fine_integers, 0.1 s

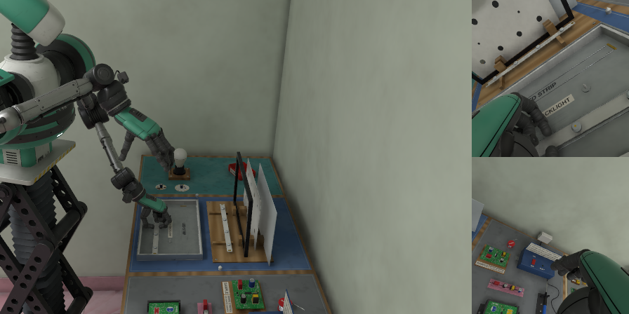R 423 -221 471, 0 0 -100, 100 0 0, 96, tips 15 -12 123, 21 106 124, 4 106 125, -13 107 122, -28 104 102. L 327 170 1, 7 -5 -100, -95 -30 -5, 7, tips 18 -32 105, 18 -62 108, 6 -44 67, -10 -42 59, -22 -41 54. Base. Camera 779 -1264 1015, -12 89 -43, 98 17 7
42320,-22125,47130,-22206,-22214,39,9600,1496,-1204,12306,2111,10564,12424,395,10632,12533,-1254,10668,12163,-2815,10435,10223,32737,17003,105,25249,-18568,1338,674,1754,-3157,10550,1825,-6235,10784,634,-4426,6667,-971,-4184,5918,-2153,-4093,5364,0,0,0

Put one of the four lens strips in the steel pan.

42337,-22113,47127,-22208,-22216,45,9600,1492,-1201,12307,2112,10562,12425,393,10631,12533,-1256,10666,12164,-2816,10434,10224,32743,17002,477,25255,-18570,1338,902,1754,-2957,10650,1812,-6290,10833,634,-4435,6669,-985,-4114,5971,-2126,-4096,5356,-7,12,2
